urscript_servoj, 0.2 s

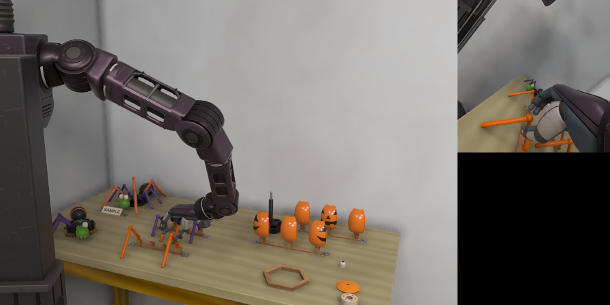R joints -39 65 -15 74 -18 61 34, 186 -353 79, 21 37 -90, 38 82 43, 27, tips 13 19 104, 20 59 105, 5 59 105, -8 33 55, -18 32 50. Torso joints 838. Base. Camera -1007 -462 611, 97 -4 -24, -4 -100 0
servoj([-0.6805, 1.1327, -0.2633, 1.2929, -0.3134, 1.0653, 0.6018])
rq_move(170)
set_thumb([0.013, 0.019, 0.104])
set_index([0.020, 0.059, 0.105])
set_middle([0.005, 0.059, 0.105])
set_ring([-0.008, 0.033, 0.055])
set_little([-0.018, 0.032, 0.050])
set_torso([0.838])
set_base([0.000, 0.000, 0.0000])

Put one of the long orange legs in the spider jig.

servoj([-0.6802, 1.1314, -0.2640, 1.2917, -0.3139, 1.0651, 0.6007])
rq_move(177)
set_thumb([0.013, 0.021, 0.104])
set_index([0.020, 0.057, 0.105])
set_middle([0.005, 0.058, 0.105])
